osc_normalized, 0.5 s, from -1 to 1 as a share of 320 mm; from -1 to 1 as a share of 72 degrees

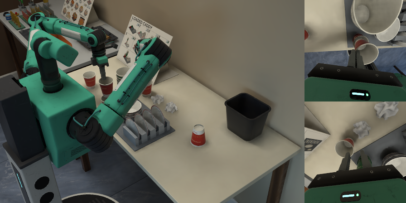R 605 113 139, 6 11 -99, -50 -86 -12, 31. L 400 203 200, -4 -12 -99, -25 -96 13, 2. Camera -394 -1207 1191, 50 64 -59, 77 -64 -5

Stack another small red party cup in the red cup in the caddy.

[0.012, 0.022, -0.063, 0.000, 0.000, 0.000, 0.44, -0.012, -0.019, -0.119, 0.000, 0.000, 0.000, 1.00]
